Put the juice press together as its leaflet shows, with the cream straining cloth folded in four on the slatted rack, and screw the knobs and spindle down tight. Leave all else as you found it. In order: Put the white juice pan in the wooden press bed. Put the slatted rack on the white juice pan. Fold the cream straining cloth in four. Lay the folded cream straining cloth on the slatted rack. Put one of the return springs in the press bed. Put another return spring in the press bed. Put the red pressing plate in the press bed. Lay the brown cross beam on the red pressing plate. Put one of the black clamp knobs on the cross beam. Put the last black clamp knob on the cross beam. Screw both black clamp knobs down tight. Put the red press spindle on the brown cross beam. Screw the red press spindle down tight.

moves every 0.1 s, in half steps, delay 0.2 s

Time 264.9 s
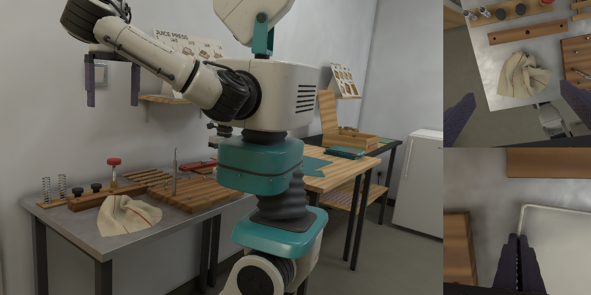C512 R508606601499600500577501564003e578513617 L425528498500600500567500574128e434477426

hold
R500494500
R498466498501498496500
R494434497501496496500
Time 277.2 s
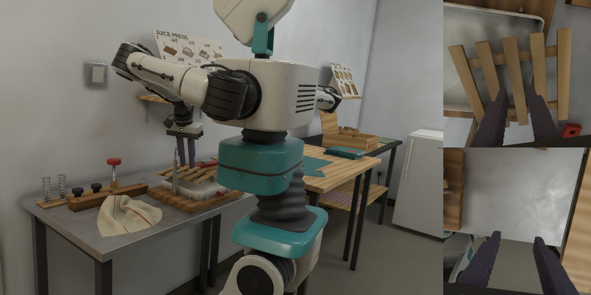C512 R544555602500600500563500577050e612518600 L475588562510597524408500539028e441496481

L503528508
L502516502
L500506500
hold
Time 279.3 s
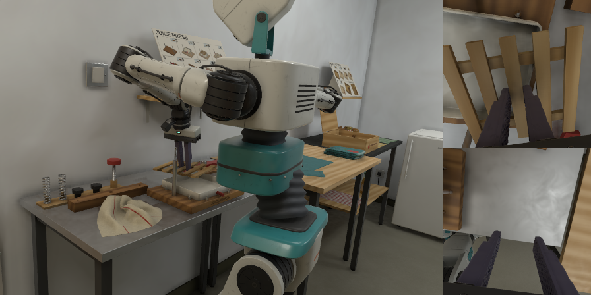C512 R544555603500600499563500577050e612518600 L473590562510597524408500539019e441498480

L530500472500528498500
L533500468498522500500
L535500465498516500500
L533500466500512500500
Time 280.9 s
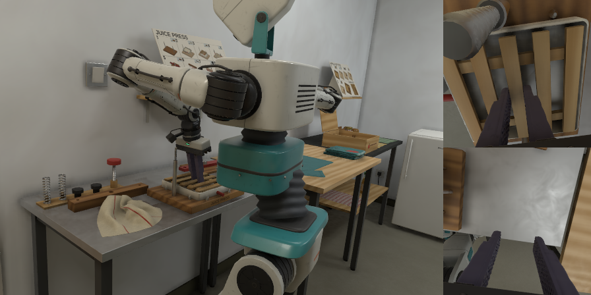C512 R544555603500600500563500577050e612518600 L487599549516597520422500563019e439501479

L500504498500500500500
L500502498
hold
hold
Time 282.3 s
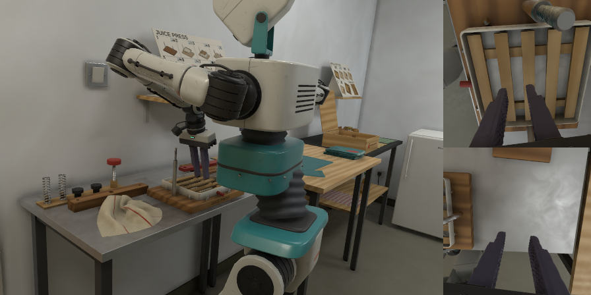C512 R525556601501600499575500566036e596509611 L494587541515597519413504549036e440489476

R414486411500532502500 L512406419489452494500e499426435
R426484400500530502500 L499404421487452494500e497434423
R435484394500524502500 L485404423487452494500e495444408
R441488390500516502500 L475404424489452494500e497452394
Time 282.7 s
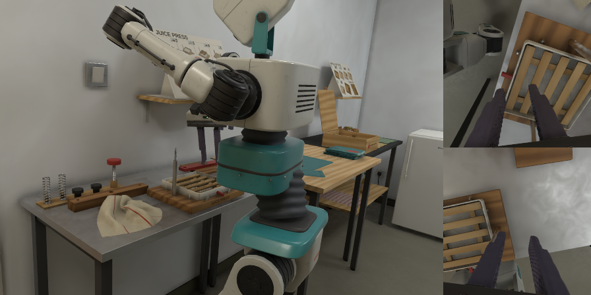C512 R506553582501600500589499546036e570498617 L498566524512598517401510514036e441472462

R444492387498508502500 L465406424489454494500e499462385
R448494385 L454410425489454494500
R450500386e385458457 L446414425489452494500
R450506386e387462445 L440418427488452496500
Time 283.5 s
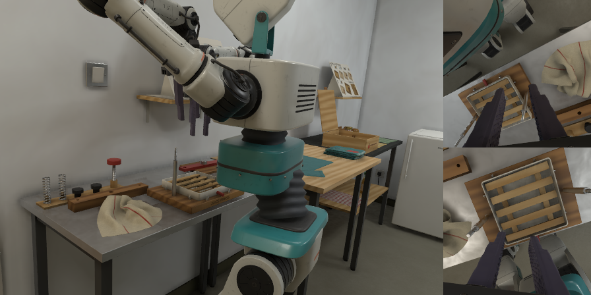C512 R484553535501600500592499539036e524482602 L478531492509599512417514447036e444464417

R442558411 L399492431490450499500
R439572422 L398522435490450499500
R438588440 L405556446490452499500
R437596459 L415582457492452501500
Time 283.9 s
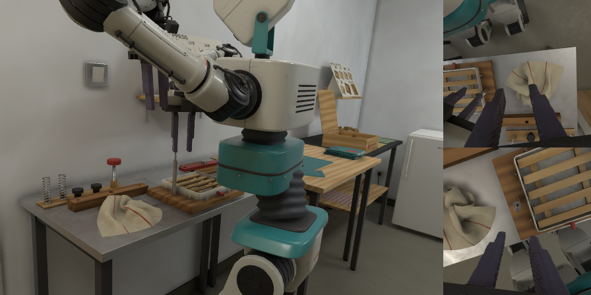C512 R471567512501600500592499539036e499486580 L455527474507599509447511416036e447476395

R441602477 L430600470492450503500e498542475
R445600492 L444612480492450503500e494536485
R457582504 L457618488494452501500e488538496
R471558508 L465624493494452501500e486532502
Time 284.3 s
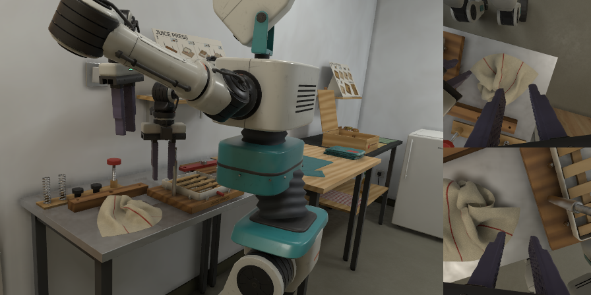C512 R458589505501600500592499539036e491500569 L439547467504600505481506402036e446486389

R483530506 L472626496495450503500e482534510
L478624499495450503500e478540513
L484624500495452503500e473546522
L486618502495456503500e472548526
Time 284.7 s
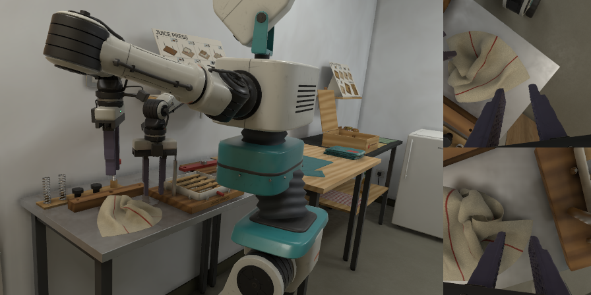C512 R454597506500600499592500539036e490505568 L433575466503600502519502402036e442494392

L492596503497464504500
L494566501499474504500
L498534500500488502500
hold
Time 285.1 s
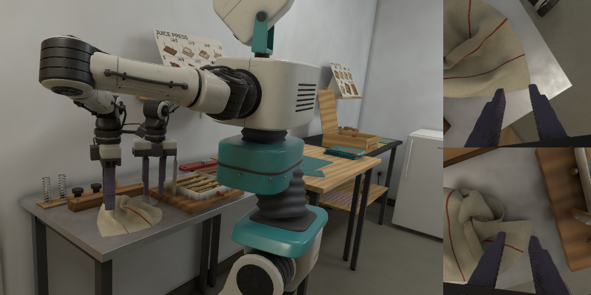C512 R454597506500600499592500539036e490505568 L431594467501600500543500410036e437501396

hold
hold
R500526500 L500528500
R500552500 L500554500e493532509
R500560500 L498560500
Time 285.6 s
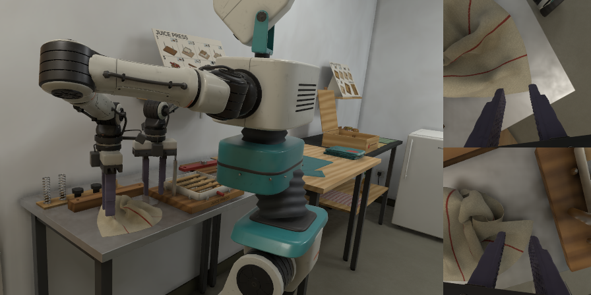C512 R454596506500600499592500539036e490505568 L431597467500600500546500411036e436502397

R500552500 L498552500
R500538500 L500538500
R500526500500500500490 L502524500500498500490
R500514502 L502512502
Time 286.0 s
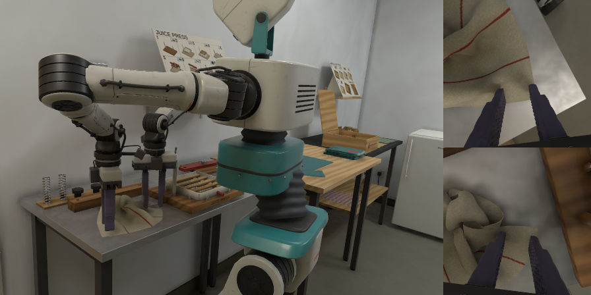C512 R454609506500600500592500539036e489513566 L431610467500600500546499411036e434509400

R499504504500500500480 L504506501500500500490
hold
R500504500500500500492 L500506498500500500490
L498506498500500500490
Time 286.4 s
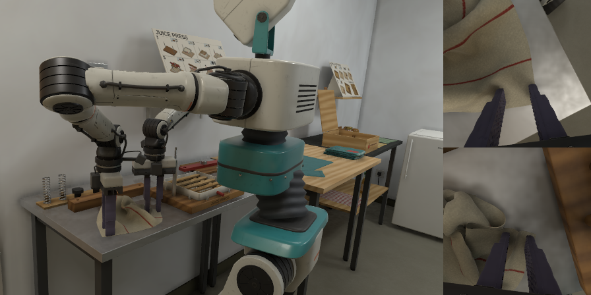C512 R454611506500600499592500539016e489514566 L431611467500600500547500411026e434509401

R502504498500500500495 L498506498500500500490
L498506498500500500492
R502504498 L497506495500500498494
R503504496
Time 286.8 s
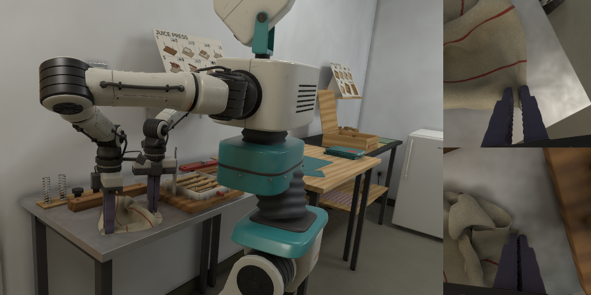C512 R454611506499600499592501539002e489514566 L431611467499600500547500412008e434509400

L496506497500500500500
R503504496 L496506497
R501500496 L496502497
R500482500 L500484498
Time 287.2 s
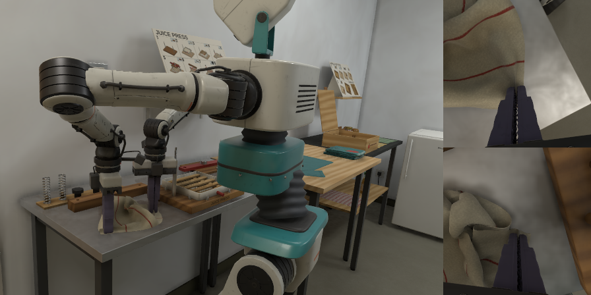C512 R454611506499600499592501539002e489514566 L431611467500600500546500411003e434509400

R499462504 L502464498500500500495
R499452504 L504454501
R500458502 L504458503
R499478504 L502476500
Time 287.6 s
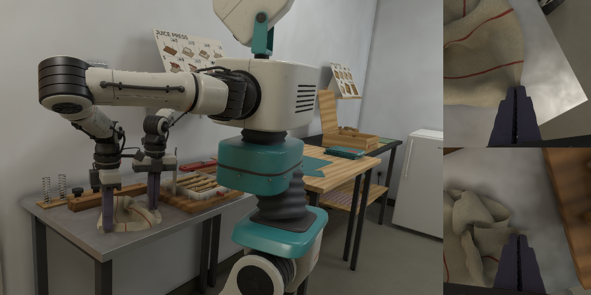C512 R454607506500600499592501539002e489511567 L430607467500600500547500411003e435508398

R500494502
hold
hold
hold
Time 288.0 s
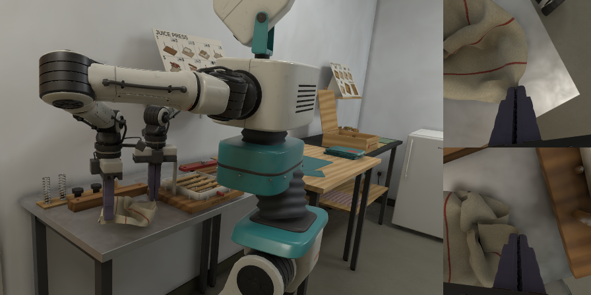C512 R454601506500600499592500539002e489508568 L431602467500600500546500411002e436506397

hold
R502490498500512500500e500484498 L498492500500496500500
R506480499500526500500e500476498 L498480498500492500500
R512468498500538498500e503478505 L497468493500486500500
R517458496500552498500 L495460491500480500500
R521450497500564500500 L493450491498476500500
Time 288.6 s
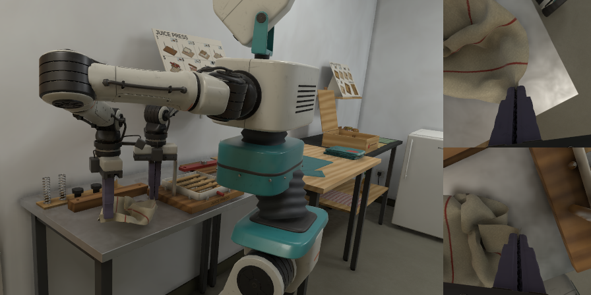C512 R455599506500600499595500530002e490505568 L431600467500600500549500413002e437506396

R523444497500570500500 L494442489498474500500
R523442497500574498500 L494440487500472500500e514482484
R523440495500572498500 L494442489500474500500e515478482
R519444497500562498500 L495446489500478500500
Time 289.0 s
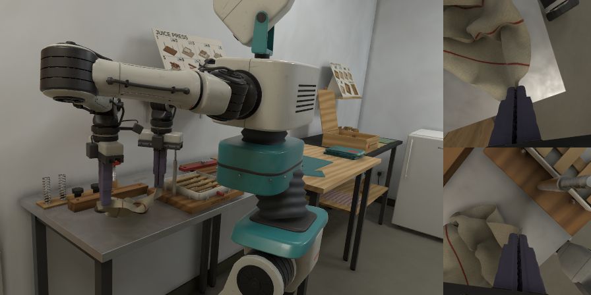C512 R459588506499600499599501484002e491498570 L429588464500600500564500423002e439503392

R516444498500550498500 L497444490498482498500
R517424496500530500500 L500424488498490498500
R519404495 L504404484
R521396495e524444499 L509396483
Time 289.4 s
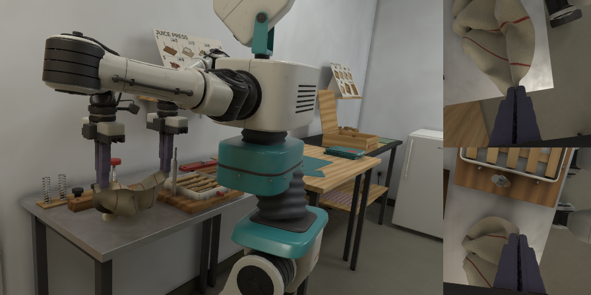C512 R463575505500600499580499440002e494489571 L429576462500600500576500435002e443500388

R519394495 L509394483
R522396491 L513398480
R529412484 L522412475
R543470468500500498500 L538470463
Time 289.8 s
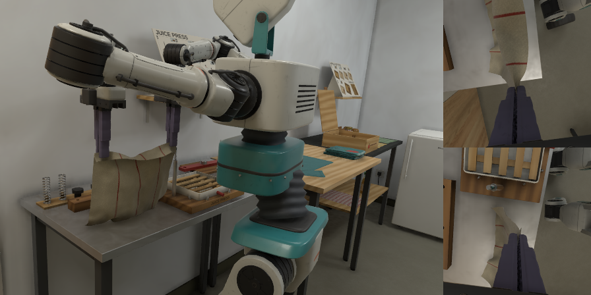C512 R468552504499600499577500437002e500476572 L430553458500600501577500436002e446496385

R550532459 L547532456
R526568477 L524568475
R491578505 L491576505
R468572528 L467570530e484496514
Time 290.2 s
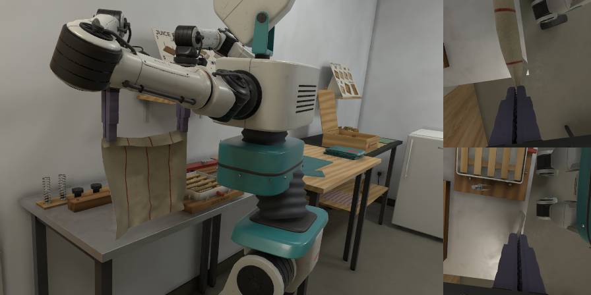C512 R477545498500600500577500437002e501471568 L438545451500600500577500436002e451498380

R454560540 L454560540
R447552545 L447550545
R445548547 L444548549
R442546548e496526514 L442546550
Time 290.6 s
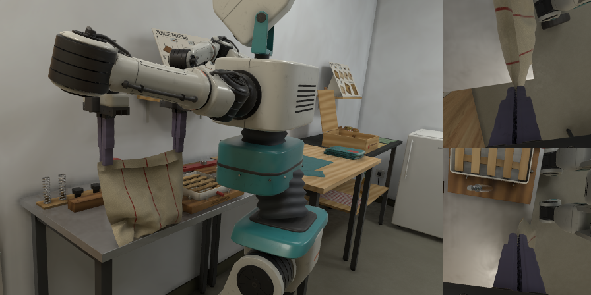C512 R470562503501600499577499437002e497482572 L431562456501600499577499436002e446498385

R442546548 L442544550
R444546549 L442544548
R444546549 L442546548
R443544546 L442546550e471498558
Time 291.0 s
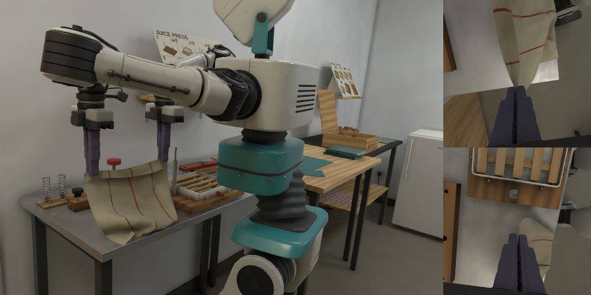C512 R458571512501600499577499437002e497487575 L420571466501600499577498436002e439497394

R443544546 L442544550e473502561
R445546547 L440542550
R445544547 L442542550
R454538540 L451536543
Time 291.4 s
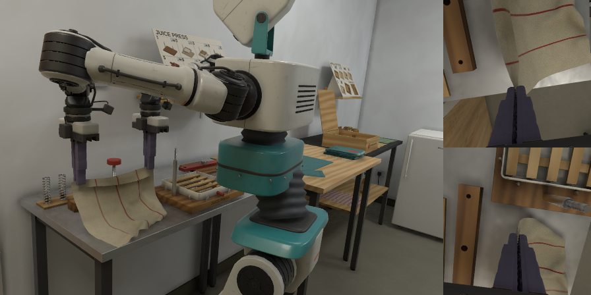C512 R446581523501600499577499437002e495495576 L407582476501600499577499436002e432498408

R465528529 L465528531
R482514516 L481514517
L493502507502498502500
R500500500
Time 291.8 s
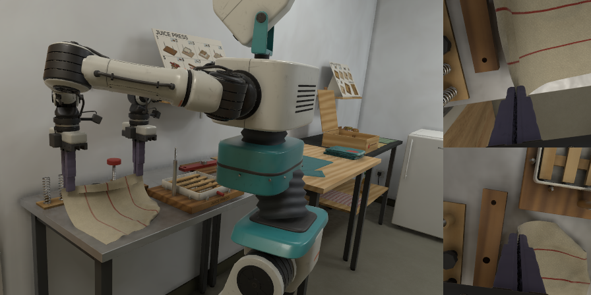C512 R435590532501600499577499437002e493503575 L396591485501600499577499436002e427503421

hold
hold
L500500500
hold
R502496498 L502496498
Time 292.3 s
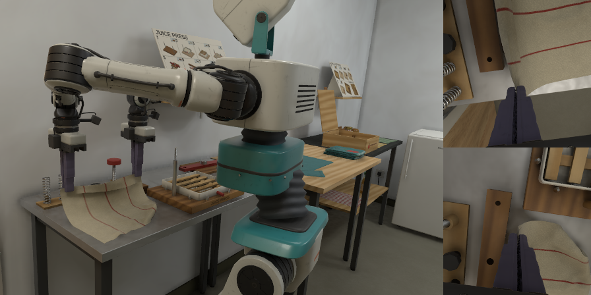C512 R434590532500600499577500437002e493503575 L396590485500600500577500437002e427502420

R509474491 L509476491
R519450483 L521452483
R530434476 L530434476
R534426473 L533426470
R535422471 L535422469
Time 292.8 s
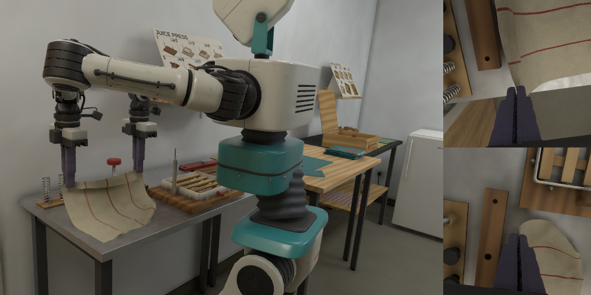C512 R437585530500600499577500437002e494499576 L398585484500600500577500437002e429500417

R537424469 L537422469e520470462
R539426469 L539426467e522470463
R541428468 L541428466
R542430464 L542430464
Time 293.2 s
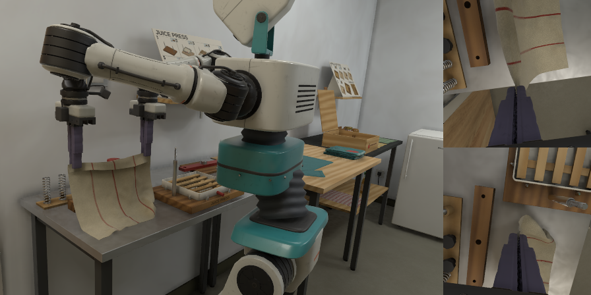C512 R444568524499600499577500437002e497489577 L406568477499600501577501437002e433494407

R544430462 L544432462
R546432462e516454484 L546432462
R546436462 L546434462
R546444460 L548444459
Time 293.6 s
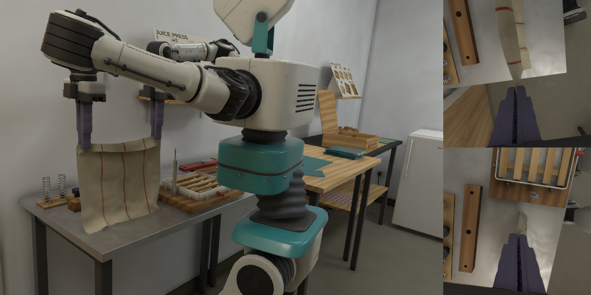C512 R454552516500600499577500437002e500479576 L415552469499600501577501437002e439490397

R548454459 L549456457
R548470459 L548470459
R548482459 L548480461
R548488459 L548488459
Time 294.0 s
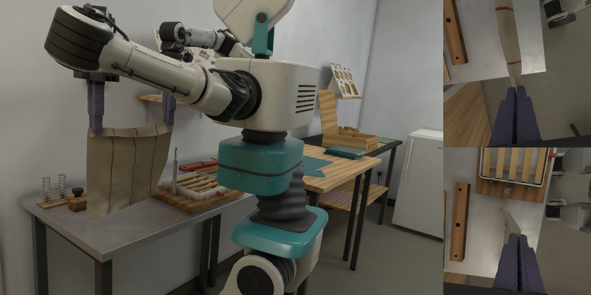C512 R466538506500600500577500437002e504469571 L427539459499600501577501437002e446491387

R548492459 L548492459
R544494464 L544494462
R535494471 L537494471
R518496484 L520496485
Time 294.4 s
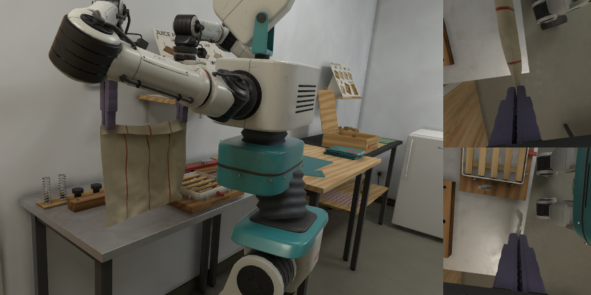C512 R476536498500600500577500437002e505466568 L437536451499600501577501437002e450494381

R505500495
hold
R500500500
hold
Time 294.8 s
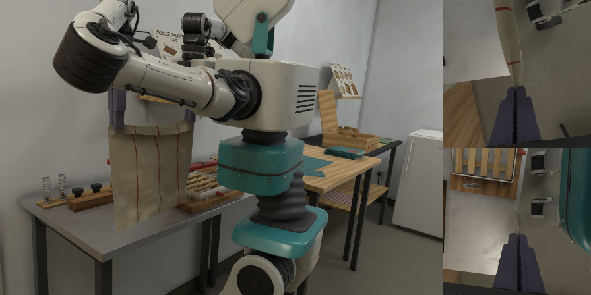C512 R481535494500600499577500437002e505465566 L442535447500600500577500437002e453497379

hold
hold
hold
hold
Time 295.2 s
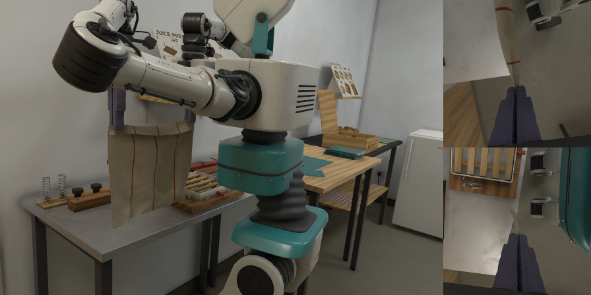C512 R481535494500600499577499437002e505465566 L442535447500600500577500437002e453497379

hold
hold
hold
hold
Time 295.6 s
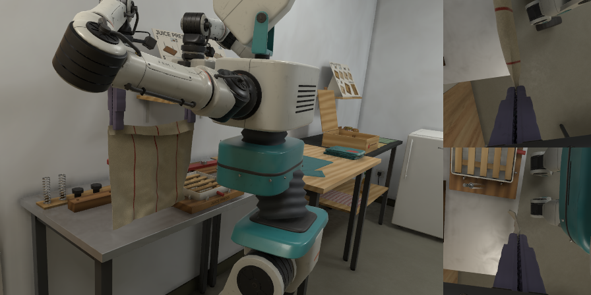C512 R481535494500600499577499437002e505465566 L442535447500600500577500437002e453497379

hold
hold
hold
hold
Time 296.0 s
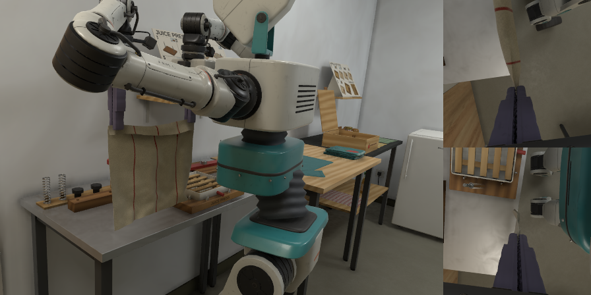C512 R481535494500600499577499437002e505465566 L442535447500600500577500437002e453497379

hold
hold
hold
hold
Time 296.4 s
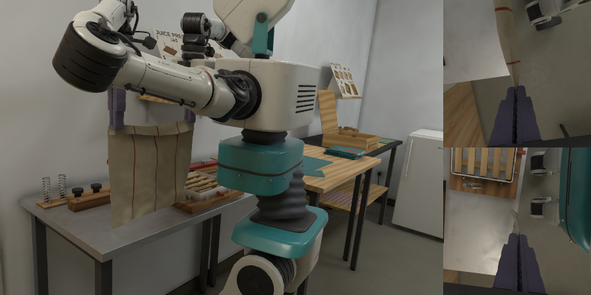C512 R481535494500600499577499437002e505465566 L442535447500600500577500437002e453497379

hold
hold
hold
hold
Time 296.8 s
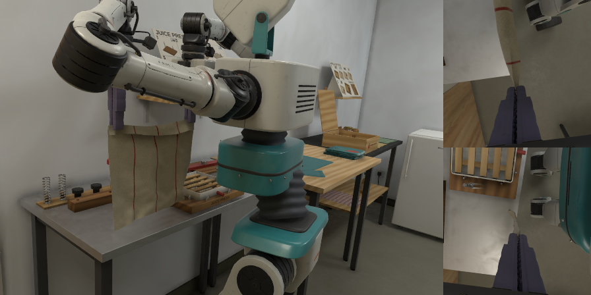C512 R481535494500600499577499437002e505465566 L442535447500600500577500437002e453497379

hold
hold
hold
hold
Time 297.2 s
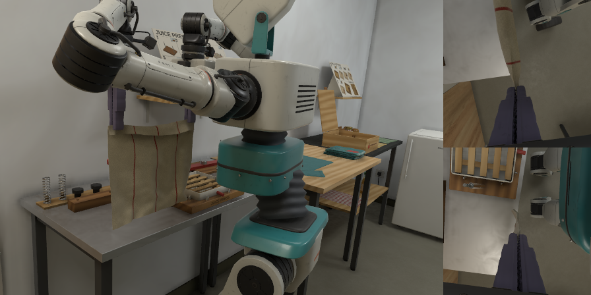C512 R481535494500600499577499437002e505465566 L442535447500600500577500437002e453497379

R495526503 L498528502
R493554505 L493554505e507510491
R489568508 L486566510e503512494
R482568514 L482568516
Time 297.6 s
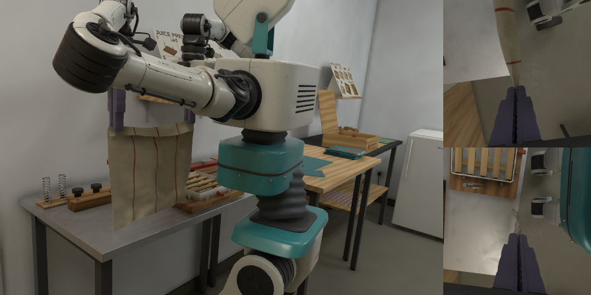C512 R480537494500600499577500437002e504466566 L442538448500600500577500437002e453497378

R477566521 L477568521
R470562526 L470562526
R461558535e492526515 L461556533
R452552539 L452550539
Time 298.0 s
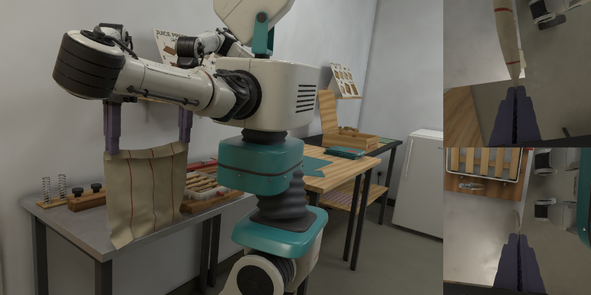C512 R477552497501600500577499437002e500472568 L438553451501600500577499437002e452500379

R447546543 L449546545
R447546545 L447544547
R447544545 L445544547e467488548
R445544545 L445542545e468488552
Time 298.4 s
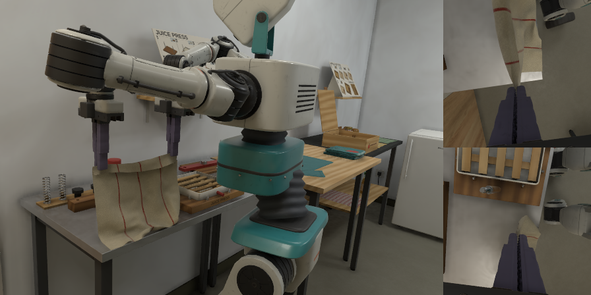C512 R466564506501600499577499437002e498479572 L428565459501600499577499437002e445498386

R445544547 L445540547
R447542547 L447542547
R447542547 L447542547
R447544545 L445542547
